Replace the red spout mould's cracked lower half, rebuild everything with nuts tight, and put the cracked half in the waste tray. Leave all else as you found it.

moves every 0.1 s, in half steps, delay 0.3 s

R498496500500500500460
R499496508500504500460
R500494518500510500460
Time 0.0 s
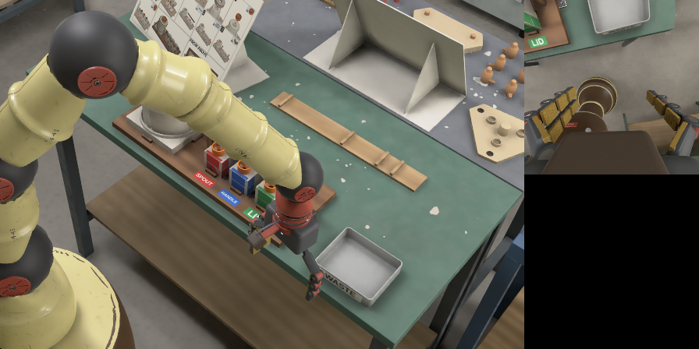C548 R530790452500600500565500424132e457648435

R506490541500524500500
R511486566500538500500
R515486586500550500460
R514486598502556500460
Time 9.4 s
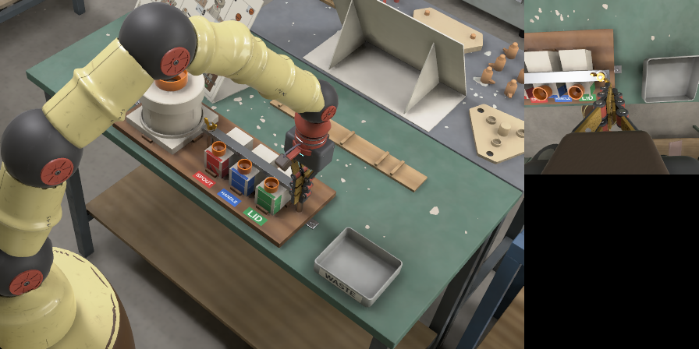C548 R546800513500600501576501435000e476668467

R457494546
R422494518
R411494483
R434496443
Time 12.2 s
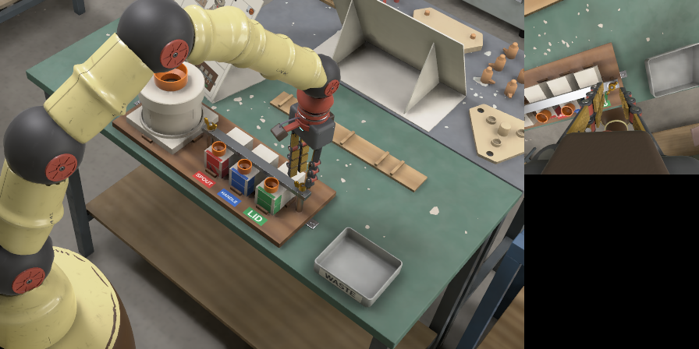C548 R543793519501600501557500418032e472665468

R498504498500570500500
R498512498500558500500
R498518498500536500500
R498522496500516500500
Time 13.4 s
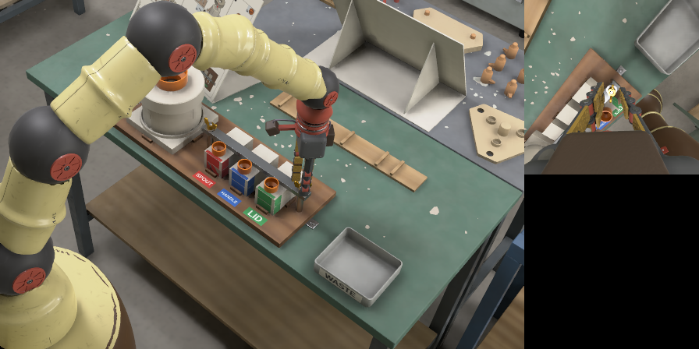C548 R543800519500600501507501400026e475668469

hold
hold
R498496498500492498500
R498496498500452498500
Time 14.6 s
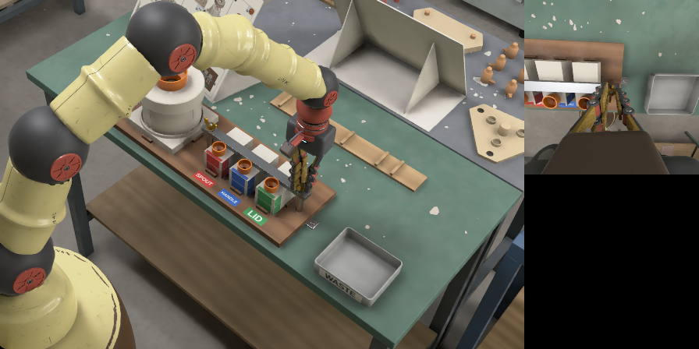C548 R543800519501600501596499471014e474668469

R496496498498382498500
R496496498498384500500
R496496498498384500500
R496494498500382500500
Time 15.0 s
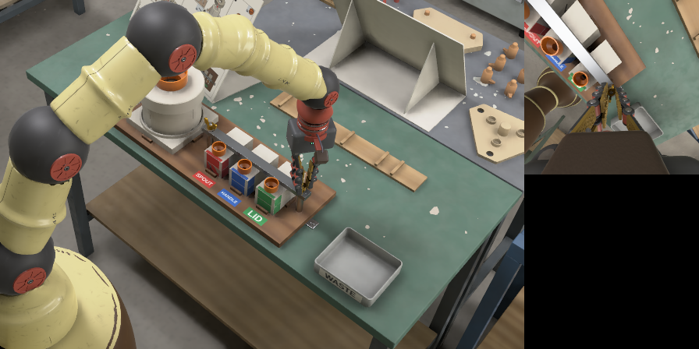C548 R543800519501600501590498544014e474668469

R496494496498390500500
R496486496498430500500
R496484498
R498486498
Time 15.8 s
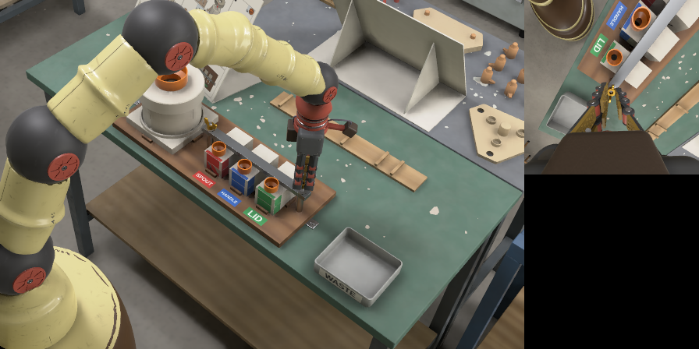C548 R543798519501600500505500600014e473667469

R498486496
R498476498500506500500
R504476502502532500500
R510486505500560500500
R513494507500584502500
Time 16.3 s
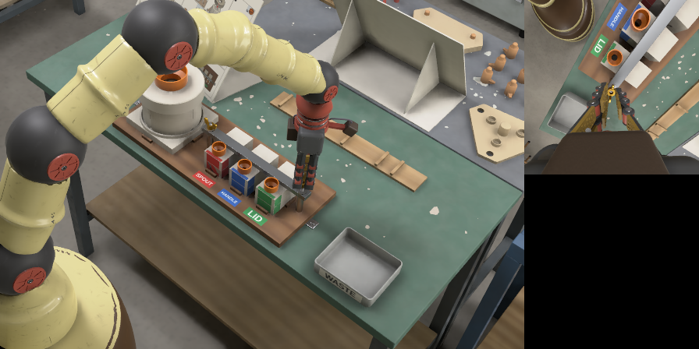C548 R543796519501600500507500600014e472666468

R515498512500596500500
R513498509502602500500
R513494509502602500500
R513494507502602500500
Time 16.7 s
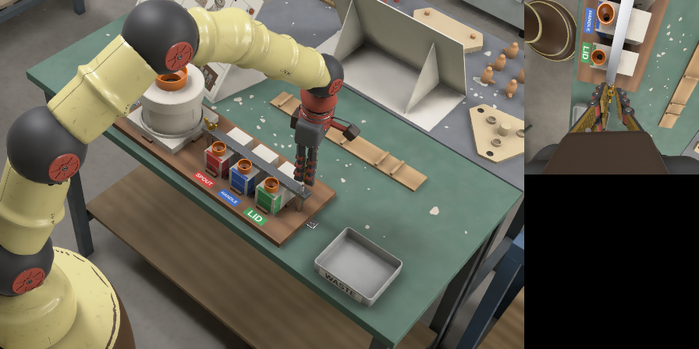C548 R546794522501600500566500575014e474667469

R515498510500604500500
R517498512500604500500
R515498512500600500500
R511504507502590500500
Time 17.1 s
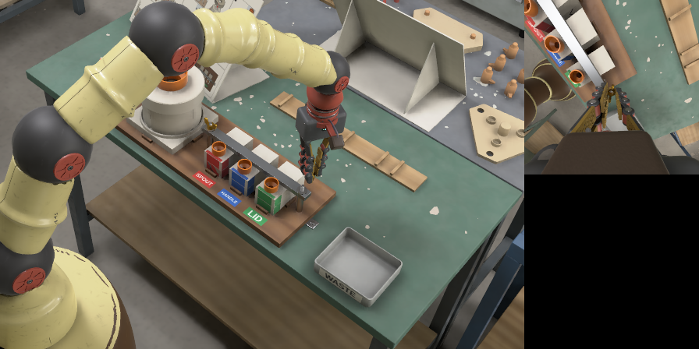C548 R549794524501600500598499517014e476669471

R510512505502576500500
R506522503502546500500
R502528500500518500500
R498518498
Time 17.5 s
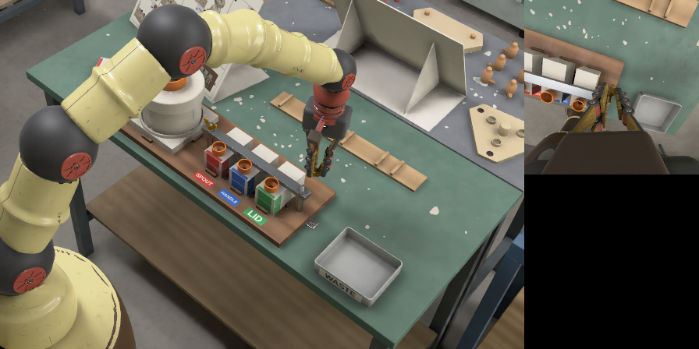C548 R552796526501600501586500449014e478672472

R498504498
hold
hold
R500512498500502500500
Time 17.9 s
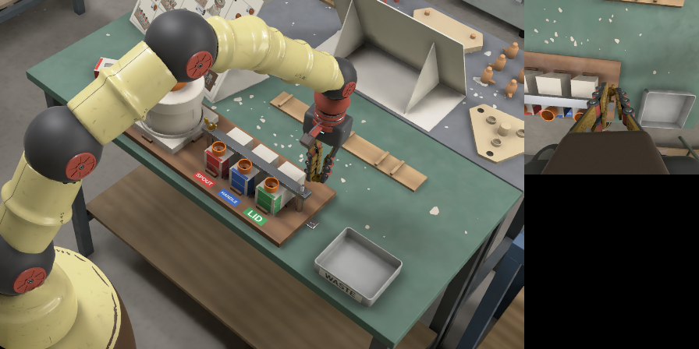C548 R552800526501600500584500446014e480674473

R502532496
R500558496
R500570498
R498562498
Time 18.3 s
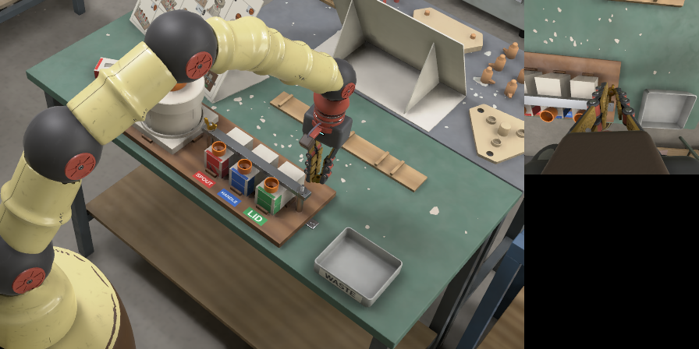C548 R552805526500600500584500445014e481676474

R498540498
R498520498
R498512498500500498515
R498504498
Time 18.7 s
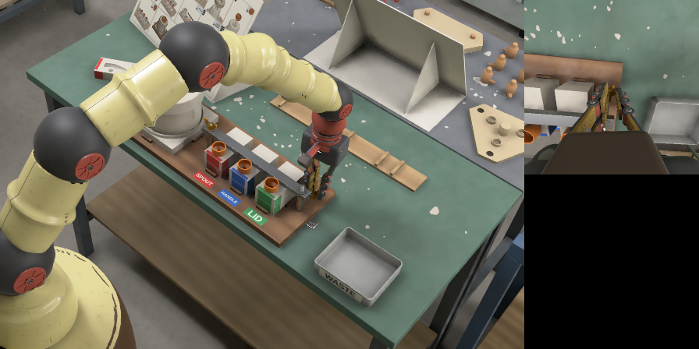C548 R552817526500600500584500445014e485683477

R498500498
hold
hold
hold
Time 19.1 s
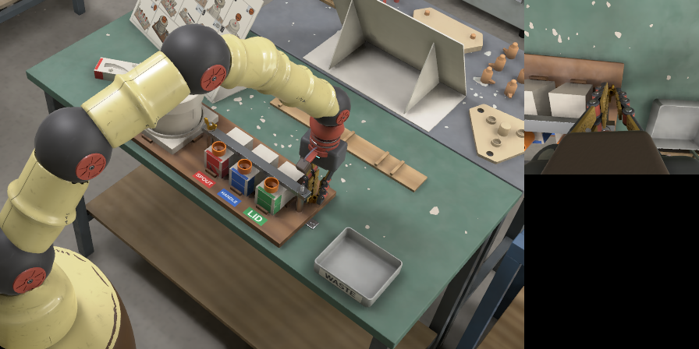C548 R552819526501600500584499445018e485684477

hold
hold
R500480498
R500458498
R500426498
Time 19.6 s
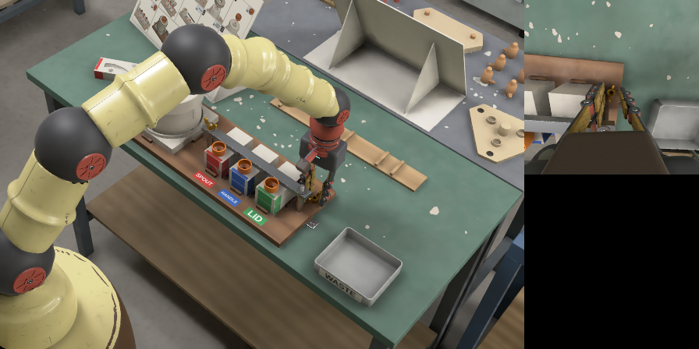C548 R552819526501600500584499445029e485684477

R496404498
R494394501500504500500
R485404506500510502503
R461438522500530502500
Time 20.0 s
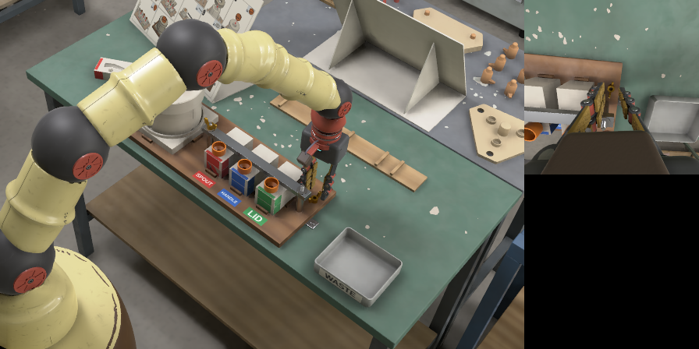C548 R552805526502600500584499445029e481676474

R436472539500552502500
R412496551500566500500
R403498558500572500500
R401498558502574502500
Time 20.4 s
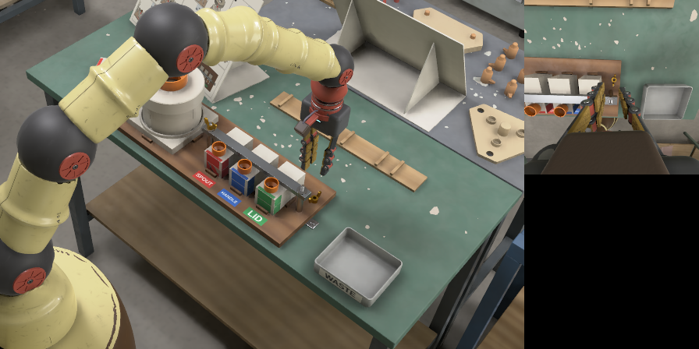C548 R547792530501600500574499433029e474669474

R404498556502576502500
R404500554502576502500
R404500554502576502500
R404498556502576502500
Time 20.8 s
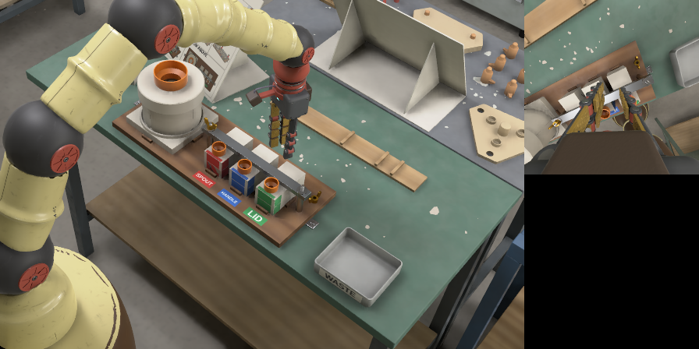C548 R527792542501600500530500405032e464666479

R406498556502576500500
R410498553502572500500
R419498546502564502500
R440498534502548502500
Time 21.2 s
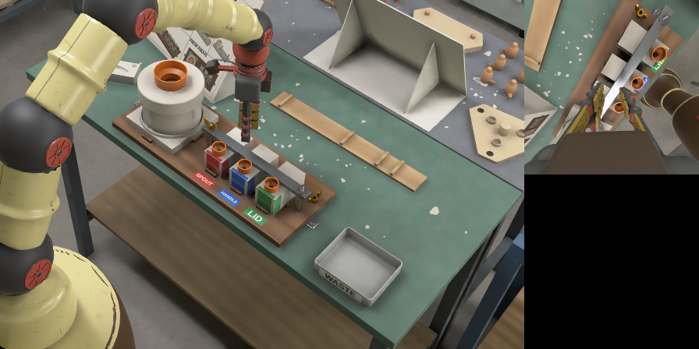C548 R506793555501600500475501403032e454665484

R464498520502532502500
R485498506
R496496500
Re508502515
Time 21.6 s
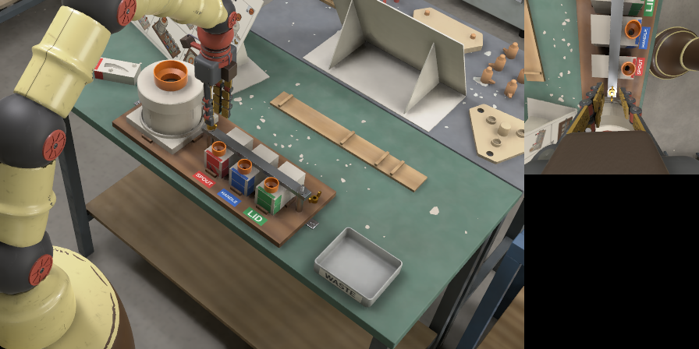C548 R491793565502600500438501422032e448665488

R498496498500500500500
hold
hold
R500506496
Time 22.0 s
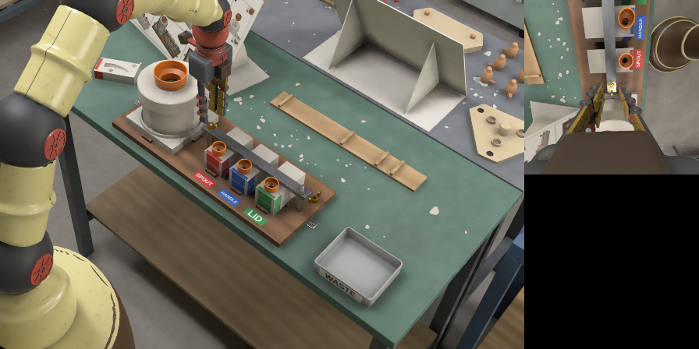C548 R490793565501600500435501424032e448665488

R500516496
R500524498
R500526498
R500522498
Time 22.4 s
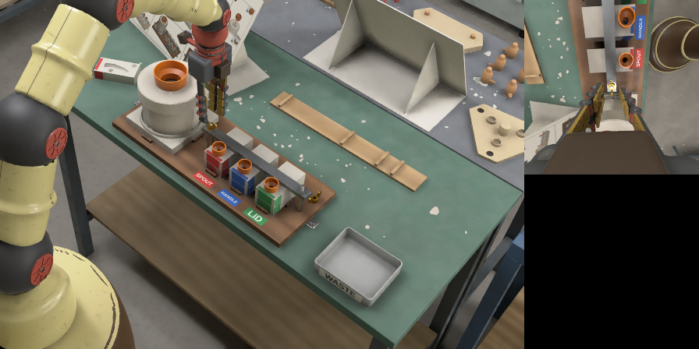C548 R490795565501600500435501424032e449666489

R500516496
R498508496
hold
hold
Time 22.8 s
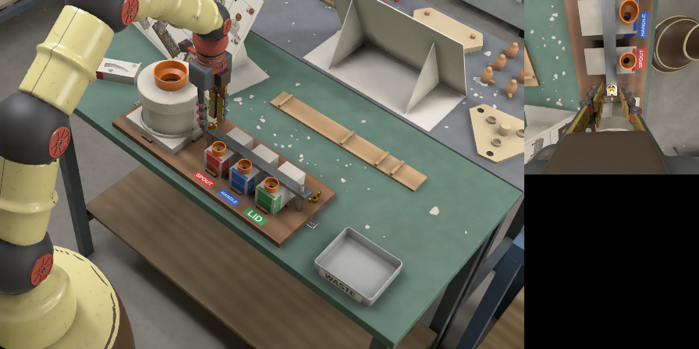C548 R490801566501600500435501424032e450668491

R500496498500500500476
hold
hold
hold
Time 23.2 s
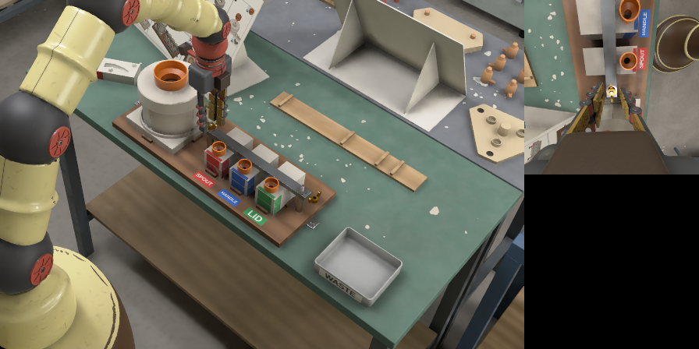C548 R490801566501600500435501424032e450668491

hold
hold
hold
hold
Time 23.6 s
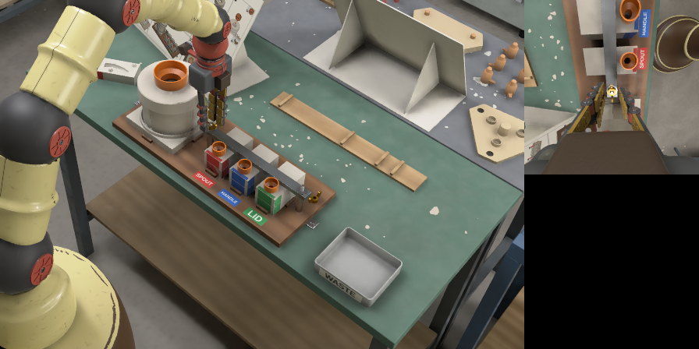C548 R490801566501600500435501424022e450669491

hold
hold
R500496498502494500500
R500496498502458500500
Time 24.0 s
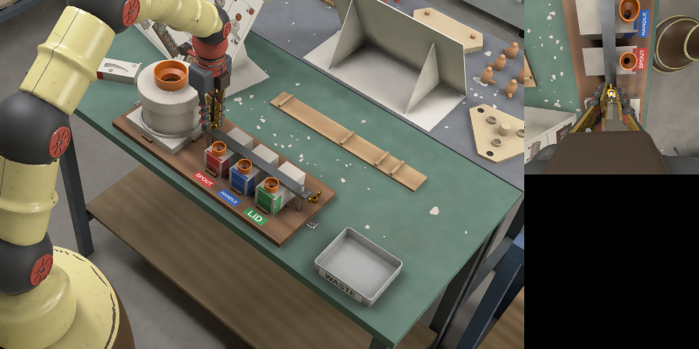C548 R490802565501600500435500424015e450669492

R500496498500418500500
R500496500500396500500
R500496500500392500500
R500496500500392500500
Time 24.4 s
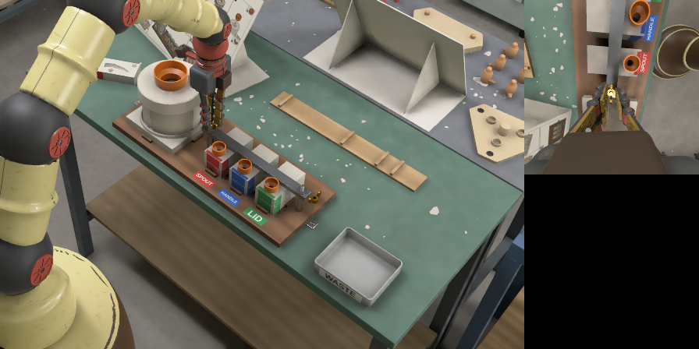C548 R490802565501600500460500409014e450669491

R500496500500392500500
R500496500500392500500
R500496500500400500514
R500496500502436500511
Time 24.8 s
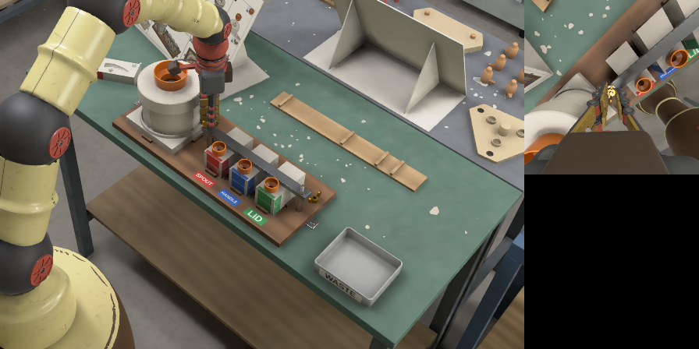C548 R490802565501600500546500411014e450669491

hold
hold
hold
R498496498500500500500
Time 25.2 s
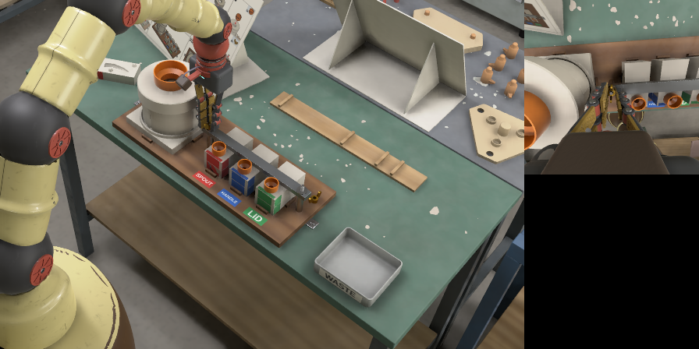C548 R490801565501600500575500434016e450669491

hold
hold
hold
hold
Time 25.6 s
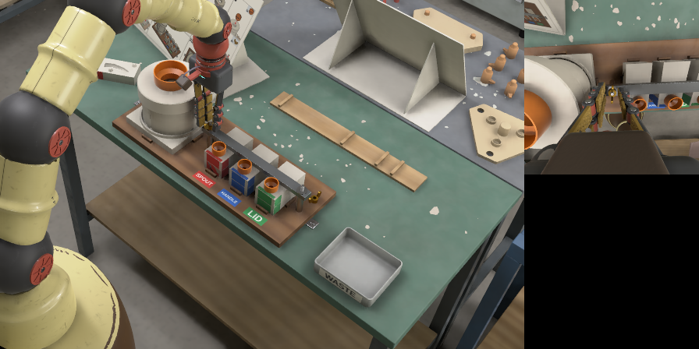C548 R490801566501600500575500434025e450669491

R500472496
R503450492502500500475
R527458475507500507500
R547488455511500513500
R540518462509500511500
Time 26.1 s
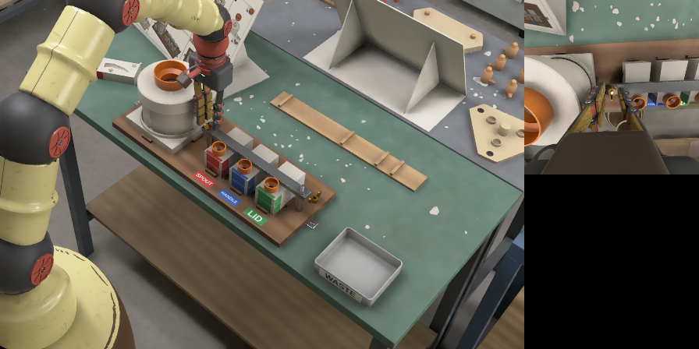C548 R491795565500600502575501434025e449666489

R521530490
R519526532
R526512563
R493502566
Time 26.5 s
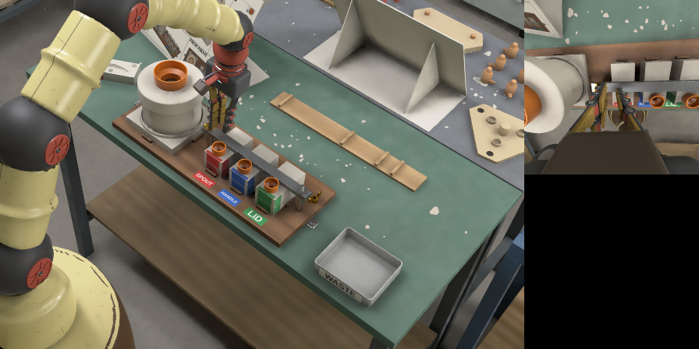C548 R498799559494600507575509435009e455666485

R451498547
R418492512
R412494477
R436496437
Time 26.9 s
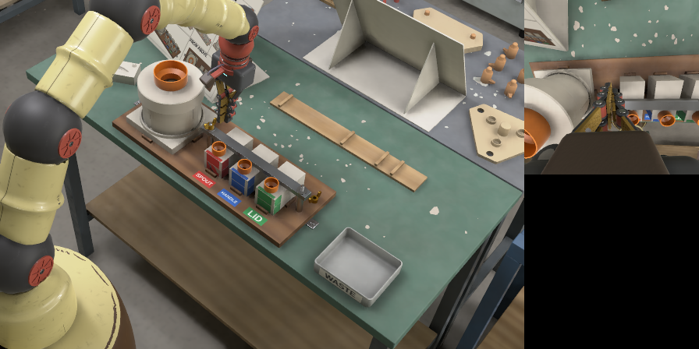C548 R494801573494600506575508435000e455672493

R475496417
R519496418
R548498441
R559498492
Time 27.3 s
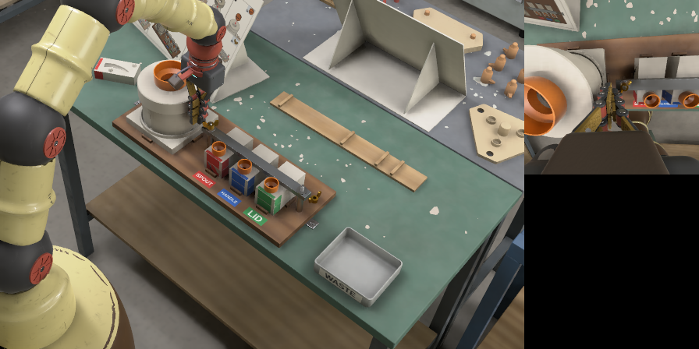C548 R483800560495600507575508435000e448665486

R558498538
R554496564
R547494565
R506494555
